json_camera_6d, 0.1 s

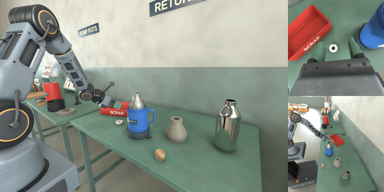R -169 52 795, 68 40 62, 60 19 -78, 65. Camera 399, -4 -96 -26
{"arm": {"position": [-0.169, 0.052, 0.795], "rotation": [0.426, -0.898, 0.110, 0.601, 0.190, -0.777], "gripper": 0.065}}

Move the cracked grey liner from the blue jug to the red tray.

{"arm": {"position": [-0.156, 0.016, 0.761], "rotation": [0.441, -0.894, 0.075, 0.543, 0.200, -0.815], "gripper": 0.062}}
